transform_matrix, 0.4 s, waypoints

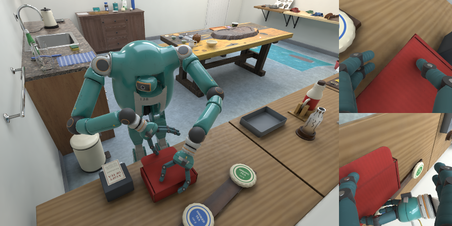R 451 -21 131, 24 68 -70, -2 72 69, 126, tips 0 -74 146, 12 73 147, -12 73 147. L 628 -63 71, 37 -63 -68, -70 -67 25, 72, tips 0 45 146, 12 -44 146, -12 -44 147. Base. Camera 1027 -243 797, -73 30 -62, 36 93 2
right matrix: -0.970 -0.022 0.241 0.451 0.152 0.721 0.676 -0.021 -0.189 0.692 -0.696 0.131; gripper: 0.126; thumb: 0.000 -0.074 0.146; index: 0.012 0.073 0.147; middle: -0.012 0.073 0.147
left matrix: 0.618 -0.695 0.368 0.628 -0.384 -0.674 -0.631 -0.063 0.686 0.249 -0.683 0.071; gripper: 0.072; thumb: 0.000 0.045 0.146; index: 0.012 -0.044 0.146; middle: -0.012 -0.044 0.147
base: 0.000 0.000 0.000

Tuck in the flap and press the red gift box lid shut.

right matrix: -0.972 -0.025 0.234 0.450 0.145 0.719 0.679 -0.031 -0.185 0.694 -0.695 0.089; thumb: 0.000 -0.077 0.144
left matrix: 0.619 -0.694 0.368 0.619 -0.382 -0.676 -0.630 -0.064 0.686 0.249 -0.684 0.069; gripper: 0.073; thumb: 0.000 0.045 0.145; middle: -0.012 -0.045 0.146
